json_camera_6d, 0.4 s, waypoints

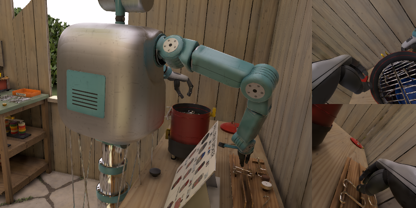R 395 263 1129, 8 88 47, 55 -43 71, 13, tips 15 33 125, 21 61 126, 5 61 126. L 150 -47 1276, 28 90 33, -94 33 -9, 21, tips 15 -29 125, 21 -64 125, 4 -65 125. Base. Camera 1401, 6 -96 -27
{"right": {"position": [0.395, 0.263, 1.129], "rotation": [-0.829, -0.203, 0.522, 0.554, -0.433, 0.711], "gripper": 0.013, "thumb": [0.015, 0.033, 0.125], "index": [0.021, 0.061, 0.126], "middle": [0.005, 0.061, 0.126]}, "left": {"position": [0.150, -0.047, 1.276], "rotation": [0.191, 0.289, -0.938, -0.940, 0.330, -0.090], "gripper": 0.021, "thumb": [0.015, -0.029, 0.125], "index": [0.021, -0.064, 0.125], "middle": [0.004, -0.065, 0.125]}, "base": [0.000, 0.000, 0.000]}

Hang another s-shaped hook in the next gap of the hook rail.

{"right": {"position": [0.398, 0.288, 1.145], "rotation": [-0.836, -0.201, 0.511, 0.544, -0.435, 0.718], "gripper": 0.013, "thumb": [0.015, 0.033, 0.125], "index": [0.021, 0.061, 0.126], "middle": [0.005, 0.060, 0.126]}, "left": {"position": [0.150, -0.047, 1.276], "rotation": [0.191, 0.289, -0.938, -0.940, 0.330, -0.090], "gripper": 0.021, "thumb": [0.015, -0.029, 0.124], "index": [0.021, -0.064, 0.125], "middle": [0.004, -0.065, 0.125]}, "base": [0.000, 0.000, 0.000]}
